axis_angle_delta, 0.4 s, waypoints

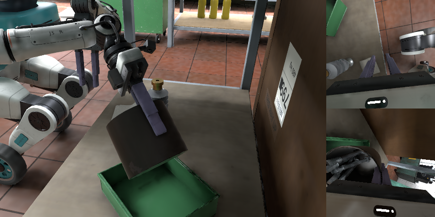R 653 -426 248, 59 -51 -63, 36 -53 76, 2. L 331 -104 169, 1 -18 -98, -100 3 -2, 40. Camera 755 -867 580, -17 83 -53, 98 21 1

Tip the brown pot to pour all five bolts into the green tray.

right position: 3.7 -3.0 0.3; rotation: -0.67 -0.74 0.08 16.1; gripper: 0.0
left position: 0.0 0.0 0.0; rotation: -0.45 0.64 -0.62 0.3; gripper: 4.1
